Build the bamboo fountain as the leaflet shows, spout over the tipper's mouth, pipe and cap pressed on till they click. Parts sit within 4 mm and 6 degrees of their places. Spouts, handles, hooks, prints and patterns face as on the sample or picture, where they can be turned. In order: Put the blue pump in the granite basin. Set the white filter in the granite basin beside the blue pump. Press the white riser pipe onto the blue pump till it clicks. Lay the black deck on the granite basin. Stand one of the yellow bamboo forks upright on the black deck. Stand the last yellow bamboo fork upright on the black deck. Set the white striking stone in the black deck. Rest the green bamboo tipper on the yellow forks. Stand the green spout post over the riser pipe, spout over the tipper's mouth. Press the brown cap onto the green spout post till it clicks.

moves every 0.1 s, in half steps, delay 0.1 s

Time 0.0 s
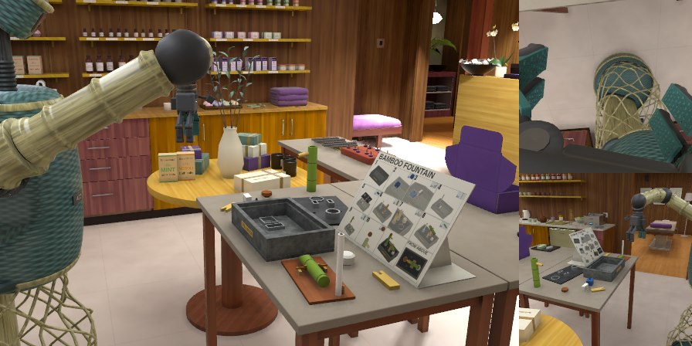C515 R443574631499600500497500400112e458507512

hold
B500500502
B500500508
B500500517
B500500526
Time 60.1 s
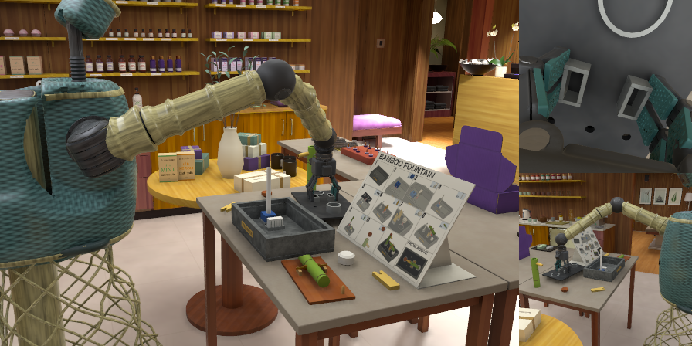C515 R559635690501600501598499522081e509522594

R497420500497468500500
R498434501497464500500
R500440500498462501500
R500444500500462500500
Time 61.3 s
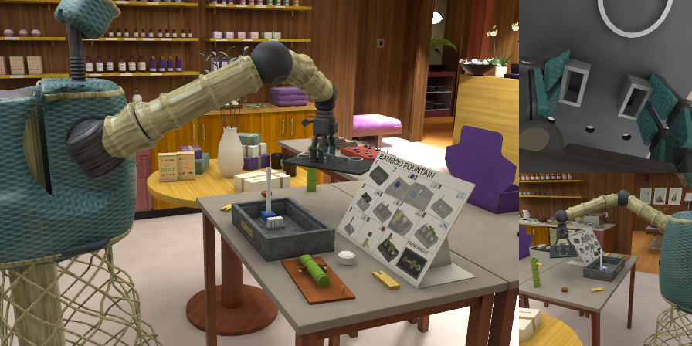C515 R558599687500600501549499587081e506512581

R488452479500464500500
R485456473500464500500
R484460469500464500500
R482466466500464500500
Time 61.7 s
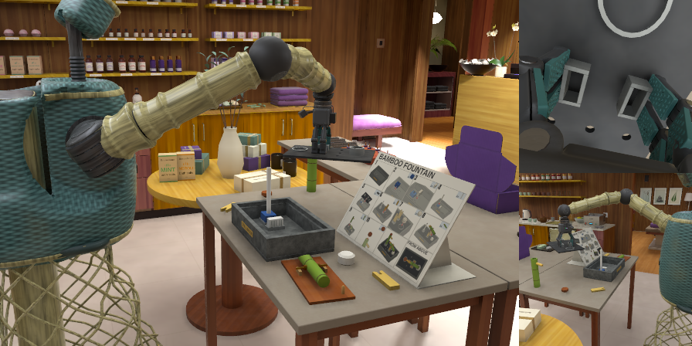C515 R555590681500600501523499597081e505509573

R478468464500464500500
R478472461499464498500
R478478458499464498500
R477482457500462500500
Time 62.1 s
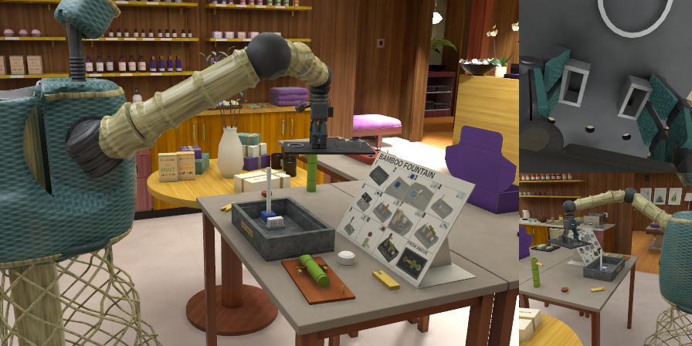C515 R550585673500600501495499600081e504507562

R475484458500462500500
R477488457500464500500
R475492455498464501500
R475494455498464501500
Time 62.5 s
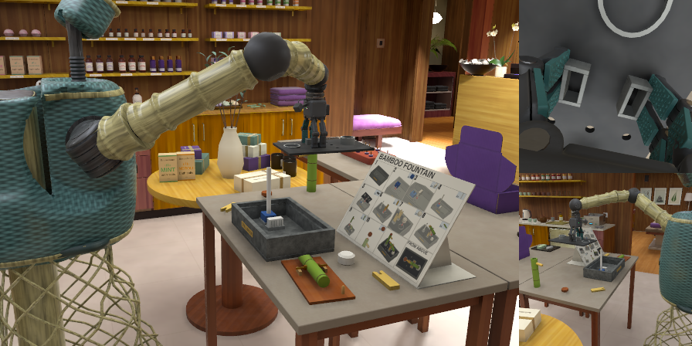C515 R544583662499600500463499593081e503508551

R477496457500464500500
R475496455500464500500
R475496455499464498500
R475496455499464498500
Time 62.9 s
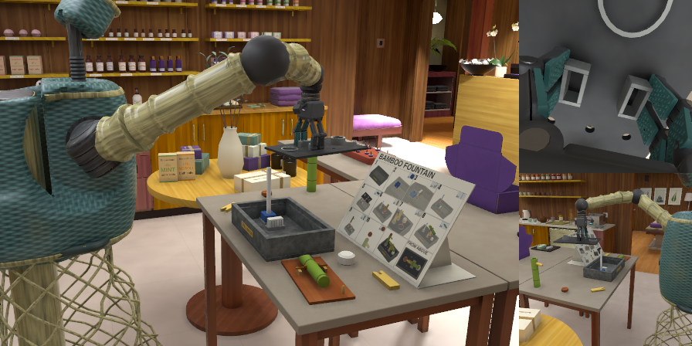C515 R540583653499600500442500581081e501510540

R475496458500464500500
R475496458501464502500
R475496455500462500500
R475496455500462500500
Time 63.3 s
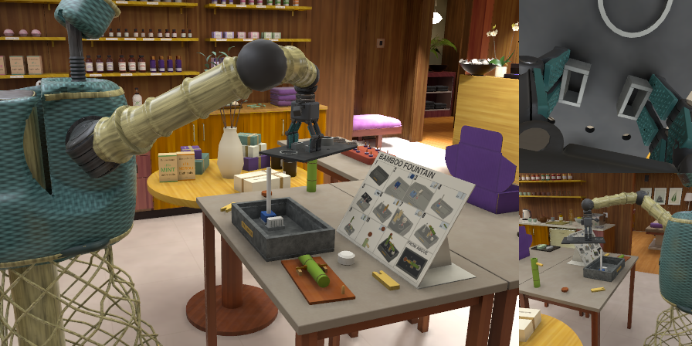C515 R534582643499600500419499558081e499513529

R475496455500464500500
R477496457500464500500
R477498457500464500500
R477498457500464500500e487526451
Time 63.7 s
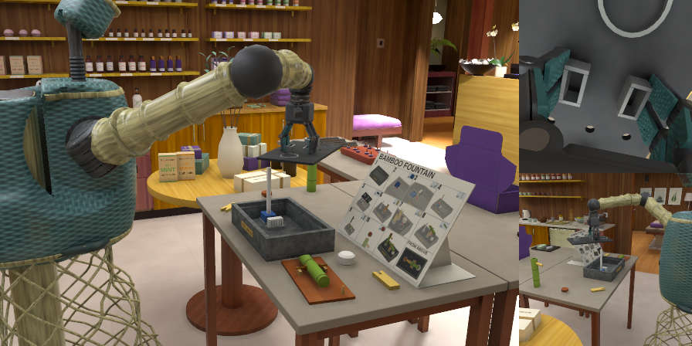C515 R530582634499600500407499537081e496516519

R474500457500464500500e486528449
R474502457501464502500e484524450
R477502457500464500500
R477504457500464500500
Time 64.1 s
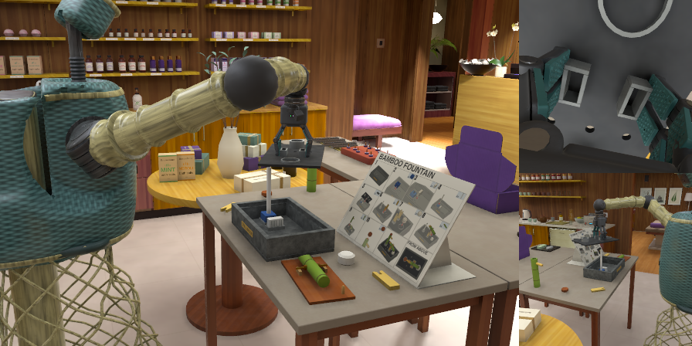C515 R524584623499600500400499506081e493521508

R475508458500464500500
R476512460501464502500
R479516463501464502500
R484522472500468500500
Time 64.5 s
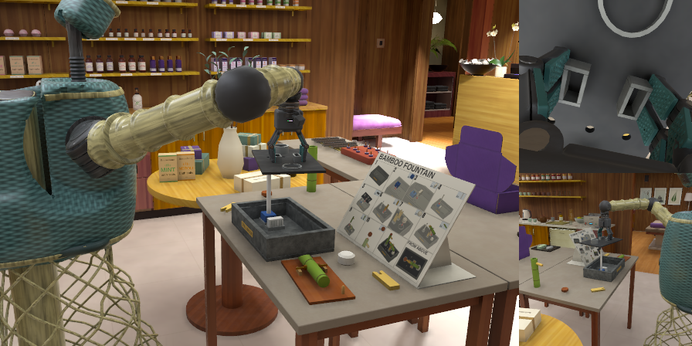C515 R520586615499600500402499481081e489527499

R488524479500474500500
R491520489500480500500
R496514495500486500500
R498506501
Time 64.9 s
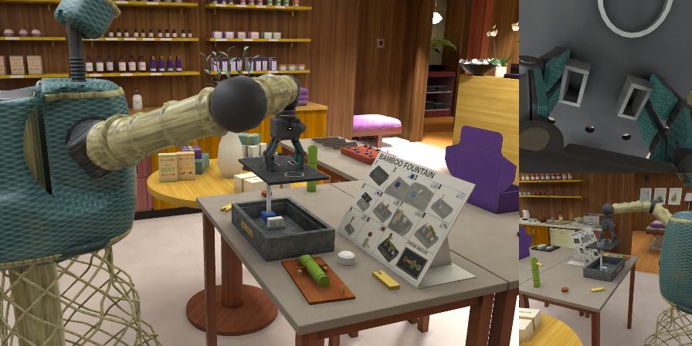C515 R519591612499600499406499466081e488530496

hold
R498496501501500502500
hold
hold
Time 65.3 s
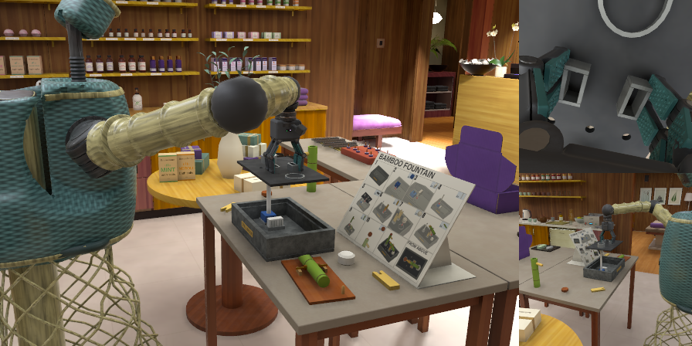C515 R519592612499600499406498465081e488530496

hold
R497500503
R497504503
R498508501
R500508503
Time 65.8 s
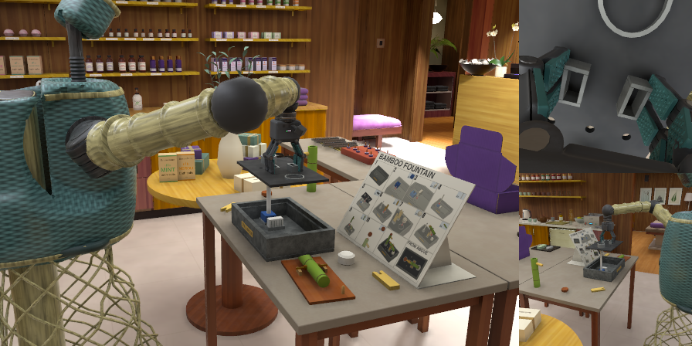C515 R518593612499600499406499465081e488530496

R498506501
R498506501
R498506501
R498506501
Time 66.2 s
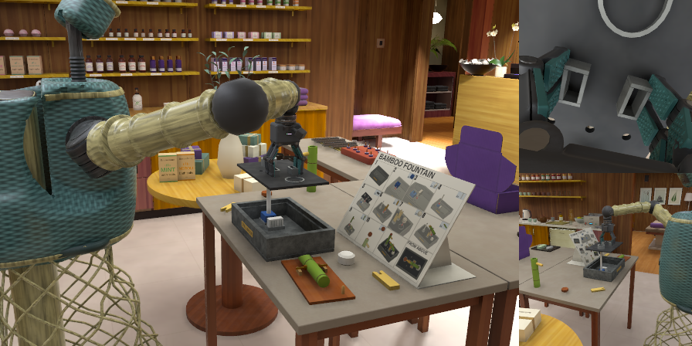C515 R519595612499600499406499465081e489531496

hold
hold
hold
hold
hold
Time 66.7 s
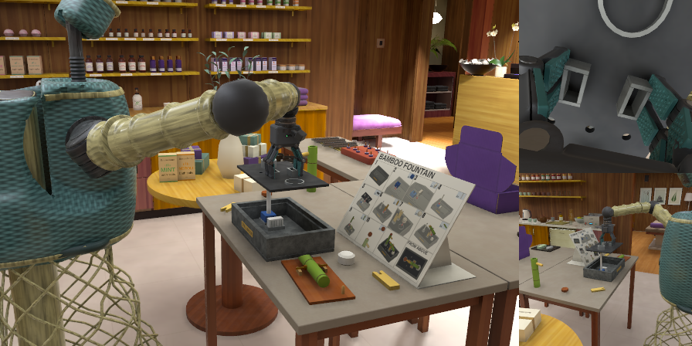C515 R518596612499600499406499465081e489531496

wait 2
R498516501
R498536501
R498562501499500498500e510526499
R498576501
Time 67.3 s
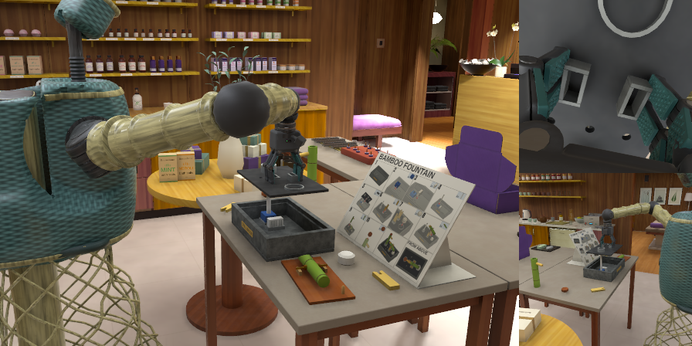C515 R518606612499600498406499465081e490534496

R499582498499500498500
R498576501
R498562501500500500500
R498546501
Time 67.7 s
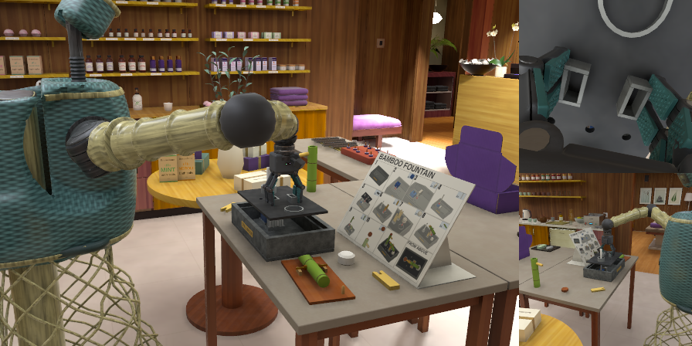C515 R518621612500600497406499465081e493539498

R498528501500500500500
R497516500
R497506500
R498500501500500500500
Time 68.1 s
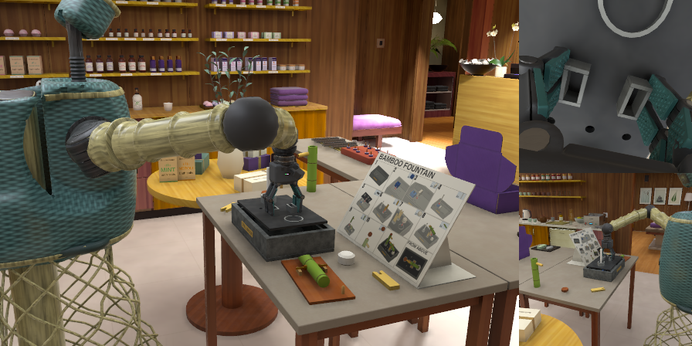C515 R518626612500600497406499465081e494540499

hold
hold
R500498500
R500500500
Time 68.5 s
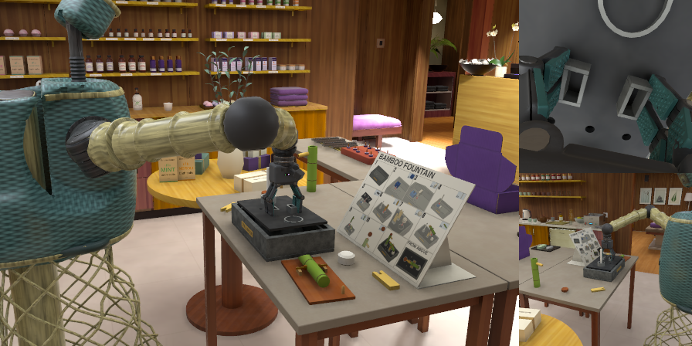C515 R518626612500600497406499465081e494540499

R500502500
R498504501
R500506503
R498506504
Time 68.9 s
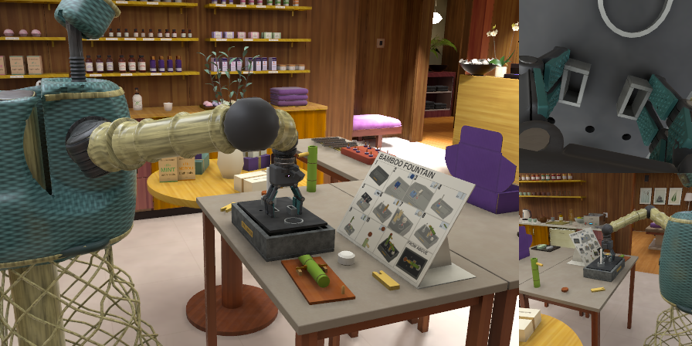C515 R519628612500600497406499465081e495541500

R498506504
R497506503503500500500
R498508501
R499508498504500502500
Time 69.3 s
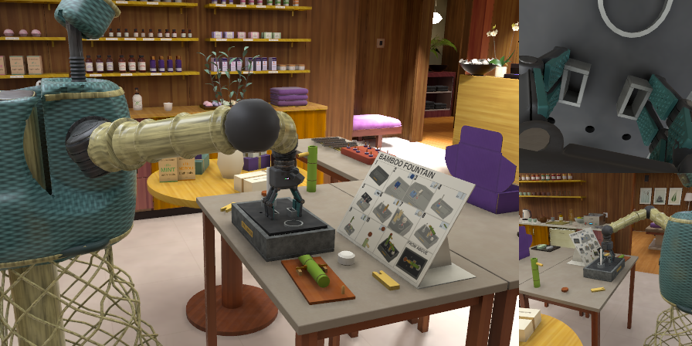C515 R518630612500600498406499465081e495542500

R500508500
R499508498504500502500
R500506500
hold
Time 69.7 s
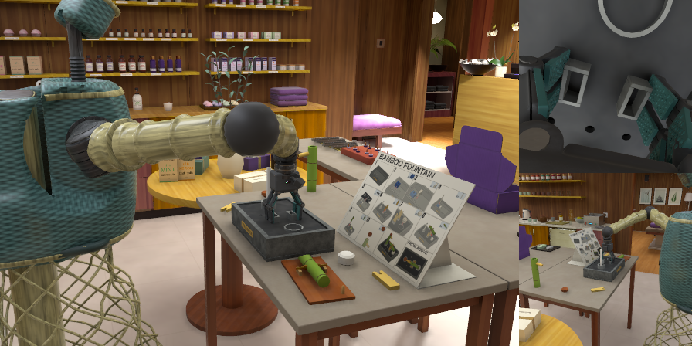C515 R518632612499600499406499465081e494543499

R498496501
hold
hold
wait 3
R498500501500500500516
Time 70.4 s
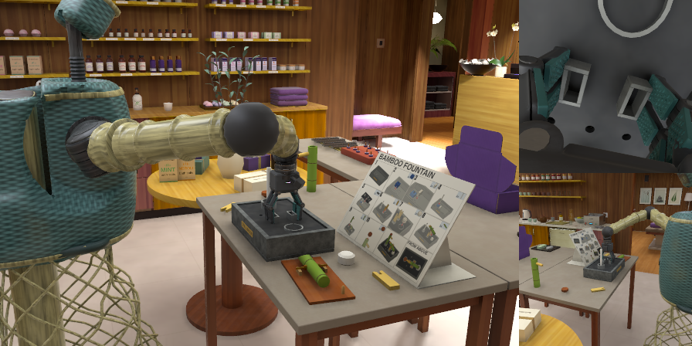C515 R518632612499600500406499465081e494543498

hold
hold
hold
hold
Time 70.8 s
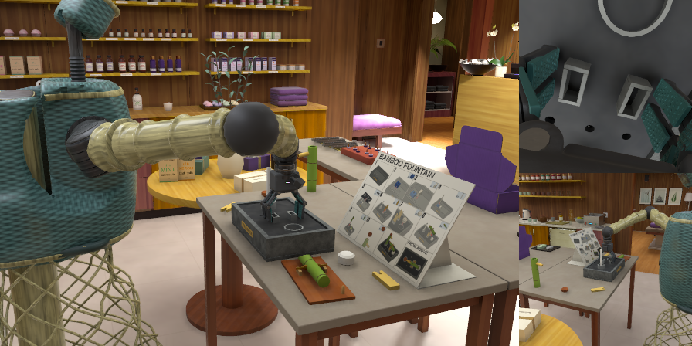C515 R518632612499600500406499465097e494543499

hold
R500480500
R503458497499500498500
R517444480496500498500
R537442461492500496500
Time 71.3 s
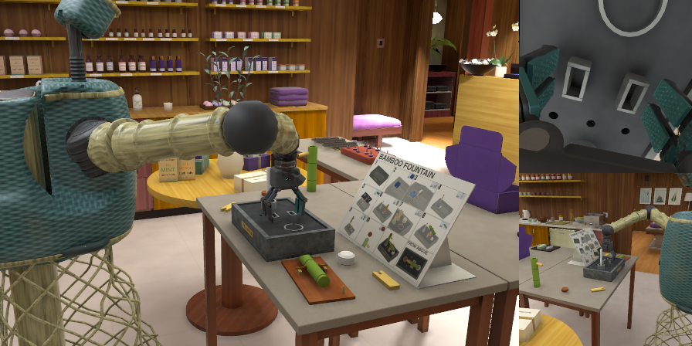C515 R519626611499600499406499465097e493540497

R556462439485500494500
R572486427477500491500
R576504423473502489500e497498497
R576512423471502490500e503500503
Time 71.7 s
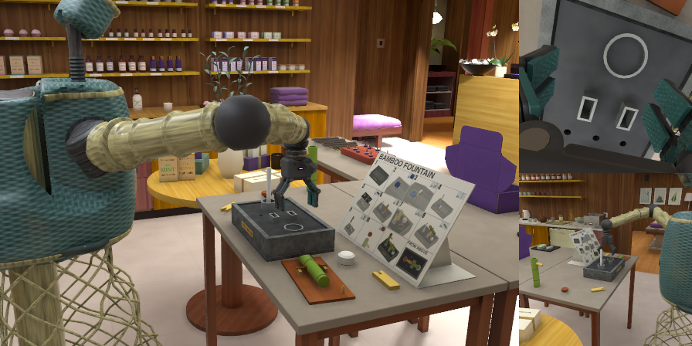C515 R532620598504599487406499465097e490539494

R575516421471502490500e504500505
R575518421471500488500e505500506
R573518422471500488500
R573518422470500489500
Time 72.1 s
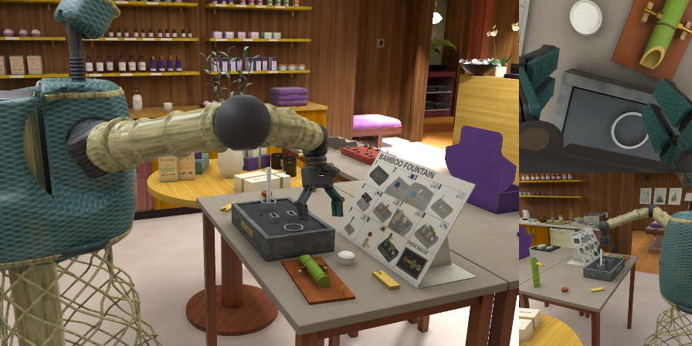C515 R548623581511594467406499466097e491539495

R575518421470500489500
R575518421471502488500
R575518421471502488500e513506515
R572516424473500489500
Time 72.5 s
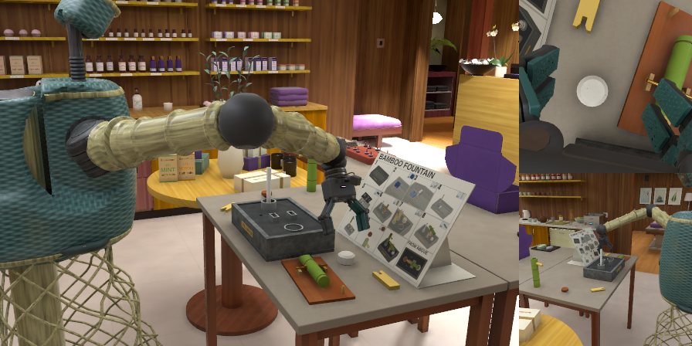C515 R564627564517584449405499468097e493539498

R565514432474500491500
R556512442477500491500
R542510457484500493500
R528506471489498493500
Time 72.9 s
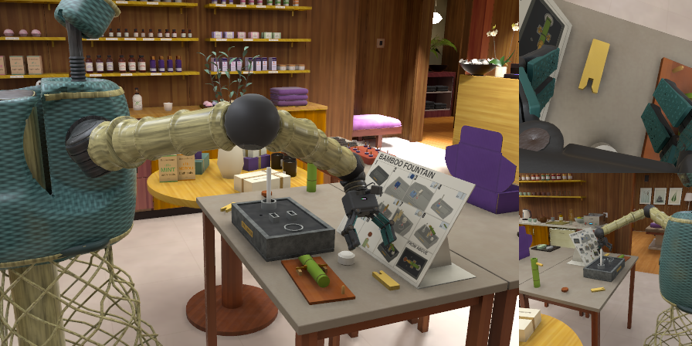C515 R577630550521573435405499469097e495539501

R514504486493498495500
hold
hold
R498498501
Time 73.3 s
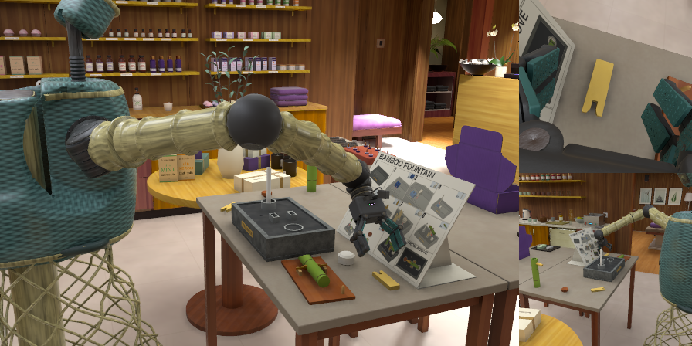C515 R580631547523570433405500468097e496539502

R500498500500500500460
R500502500500500500460
R500504500500500500460
R502508499500502500500
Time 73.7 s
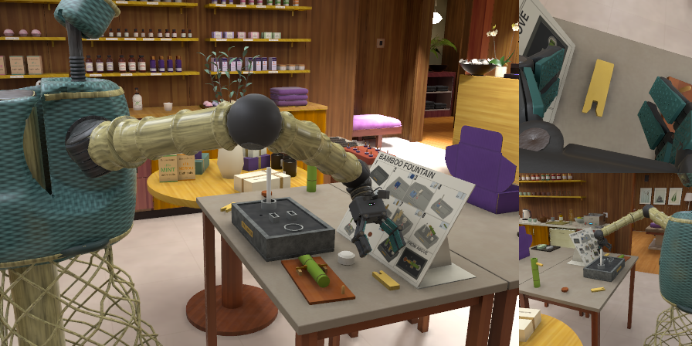C515 R580631547523570433405500468067e496540502

R502512496
R502524493500502500500
R502534490500502500500
R505540488500502500500e507524502
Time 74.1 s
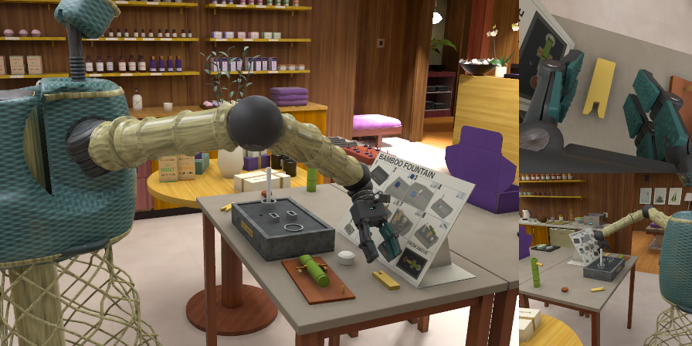C515 R581635545521571432405500469056e497542503

R505538488
R502532490
R500522494
hold
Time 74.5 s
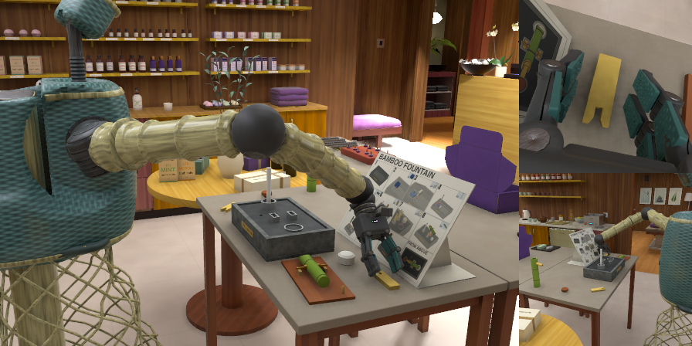C515 R582643543521571432405500470056e498545503

R500502500
hold
hold
R498498501500500500460
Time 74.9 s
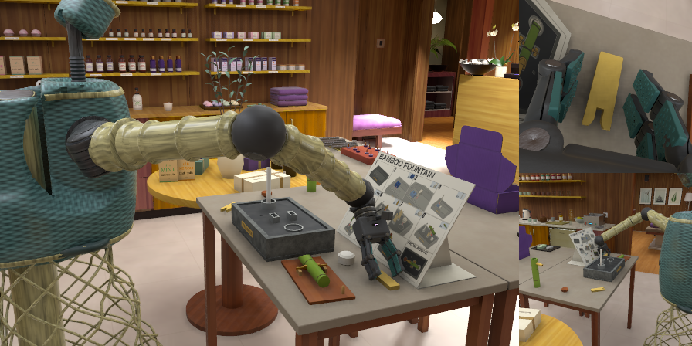C515 R582644543521571432405500470056e498545503

R498498501500500500460
R498498501500500500460
R498498501500500500470
hold
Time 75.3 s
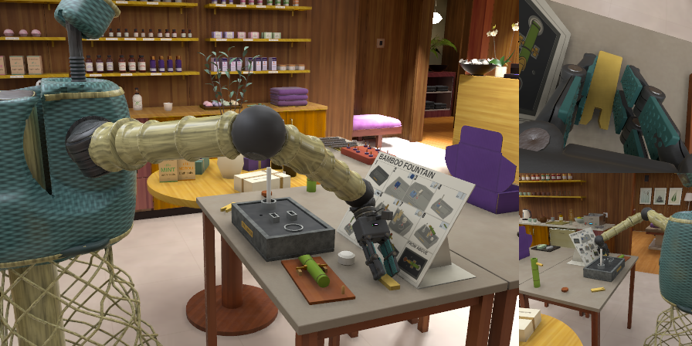C515 R582644543521571432405500470029e498545503

hold
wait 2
R498484501
R495464504
R481444521507492502500
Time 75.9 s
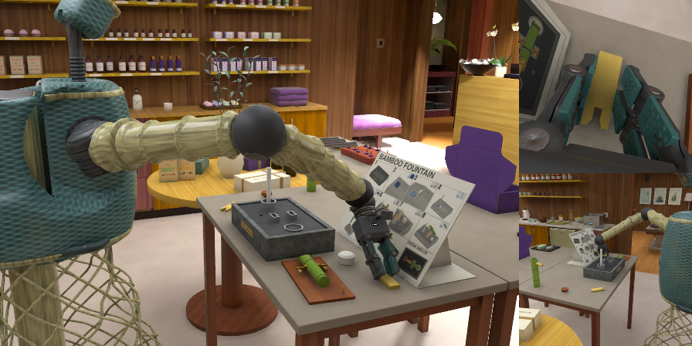C515 R582641543521571433405500470028e497544502

R467434538512484505500
R461442544519478507500
R462458545522476510500
R464470544524474513500
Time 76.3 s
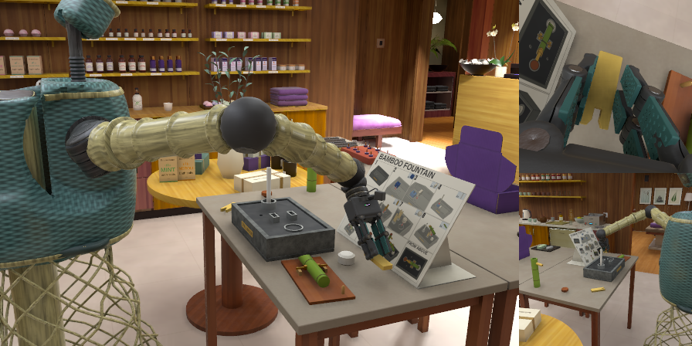C515 R575630550526578444409500458028e490540493

R464472544523472515500
R464474544523472515500e468512459
R462476545524472516500
R461478544523472518500
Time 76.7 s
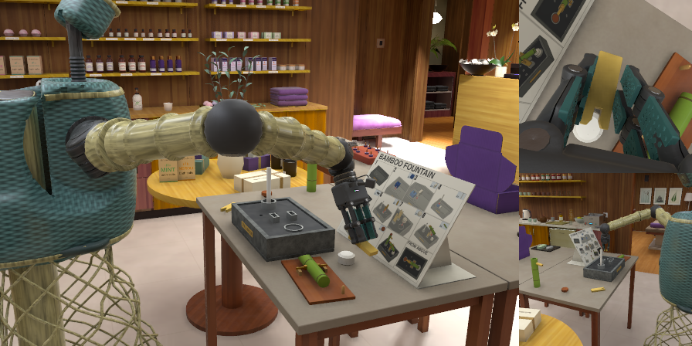C515 R568624560527589463420500440028e483542485

R461478544521472519500
R461478546520472520500
R461478546518472521500
R461478546518472521500
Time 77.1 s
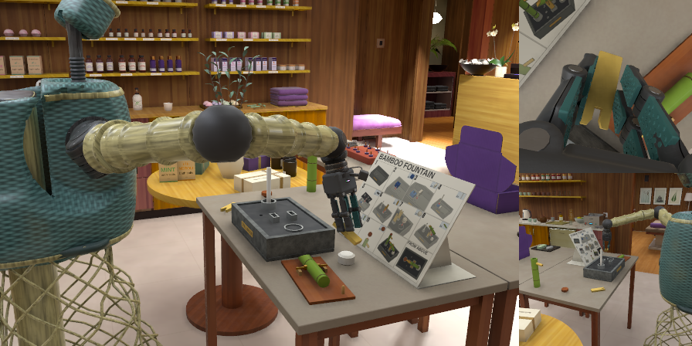C515 R559619569520596483434500425028e480542481

R461480546517472523500
R459480545515472524500
R459478545515472524500
R459478545513472525500
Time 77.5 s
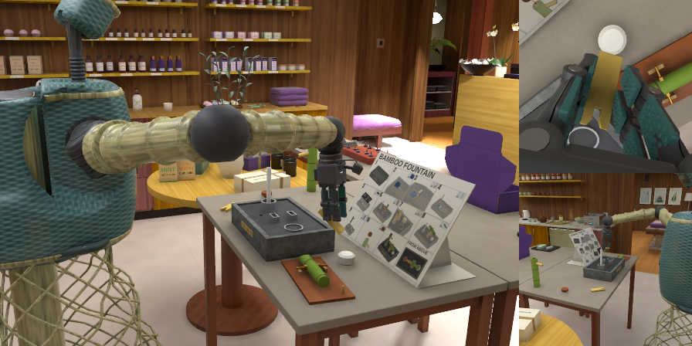C515 R550614579504600498453500412028e480542481

R459480545512472527500
R461480546510472528500
R461478544509472526500
R459478545508472528500e527494532
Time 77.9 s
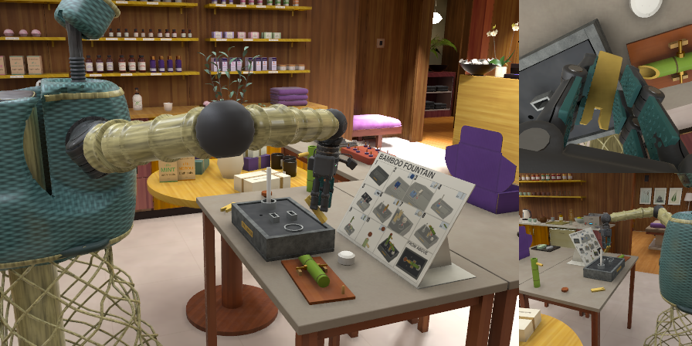C515 R542610588487599505470500405028e483539486

R458480543505472527500e530496535
R459482545505472527500
R459484545503474529500
R456486545502474527500
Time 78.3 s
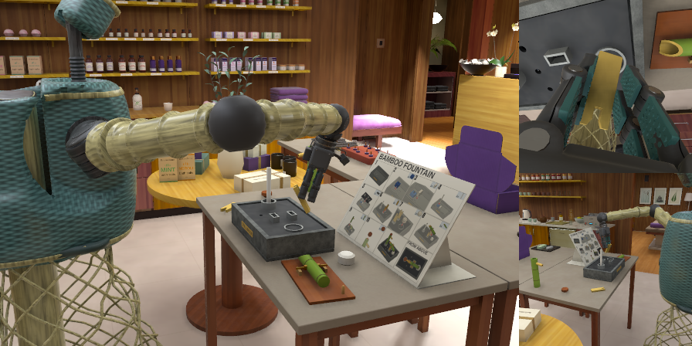C515 R533606597466594504490501400028e490538494

R456490545499472527500
R456496545499472527500
R459504545498472528500
R463518539495472528500
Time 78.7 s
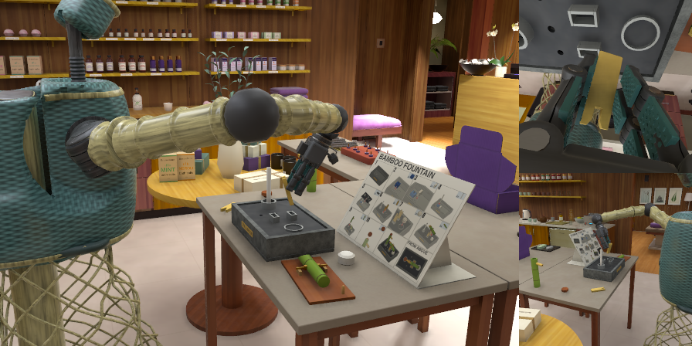C515 R524605606448585495511500401028e498536507

R467528533495474525500
R477534522495478522500
R486534512496482519500
R494528505498486513500
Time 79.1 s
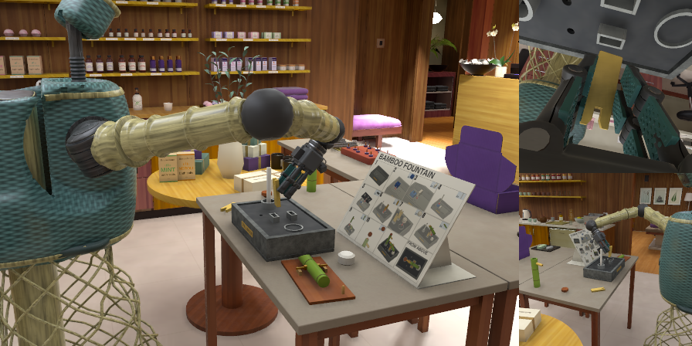C515 R518611612436574481529501404028e505539519

R498520501498490507500
hold
hold
R497498500500500500500
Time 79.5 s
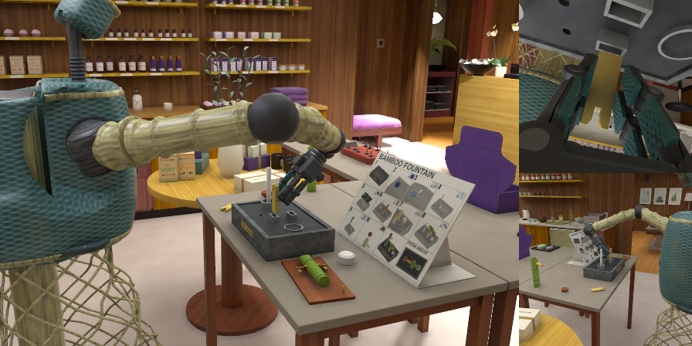C515 R518615613433571476534501406028e506541521

hold
R498500501
R497504503500500503500
R494506502500502506500
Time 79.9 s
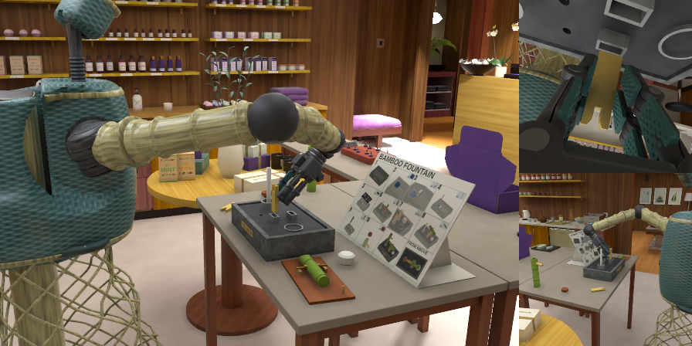C515 R518615613433571476535501406028e507541521

R494508500501502504500
R497510500
R497510500
R498510501
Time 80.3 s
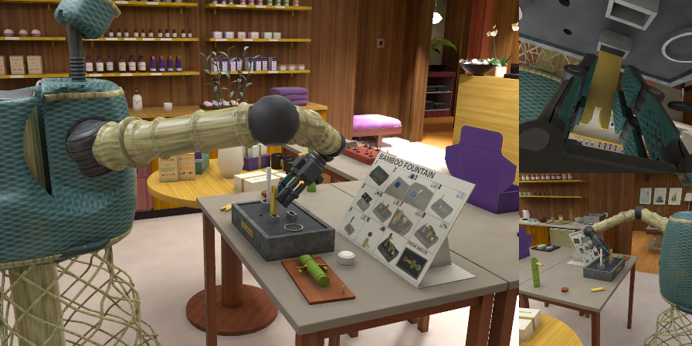C515 R517617613431569477534503406028e507542521

R500510500
R500510500
R500516500
R499520498
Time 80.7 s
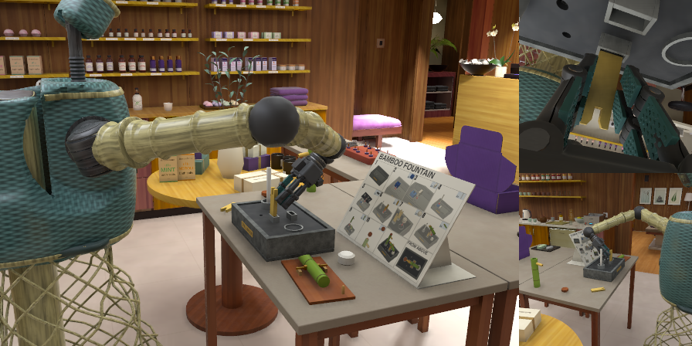C515 R517618613430568477534502406028e507543522

R499524498
R500500500503500497500
R500500500502500496500
hold
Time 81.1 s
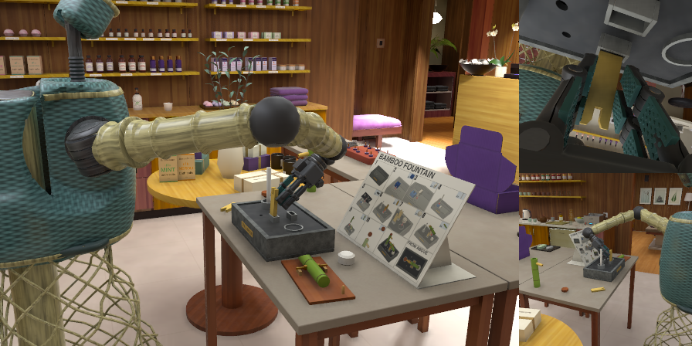C515 R517618613430567476534502406028e507543522

hold
hold
hold
R497498500502500499500
